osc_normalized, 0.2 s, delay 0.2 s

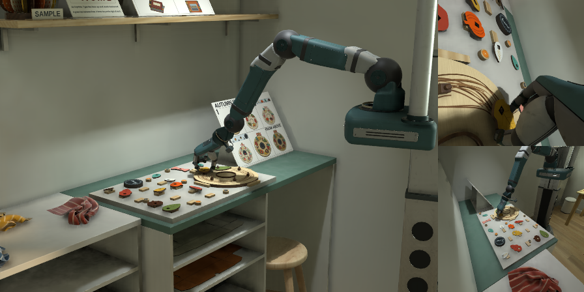R 715 -115 45, 10 -33 -94, 97 24 2, 20, tips 15 22 124, 15 71 125, 6 44 69. Base. Camera -126 1932 676, 35 -91 -24, -93 -36 0

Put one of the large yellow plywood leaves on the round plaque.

[-0.006, 0.006, 0.006, 0.007, -0.011, -0.012, 0.90, 0.000, 0.000, 0.000, 0.000, 0.000, 0.000, 0.000, 0.000, 0.000, 0.000, 0.000, 0.000]
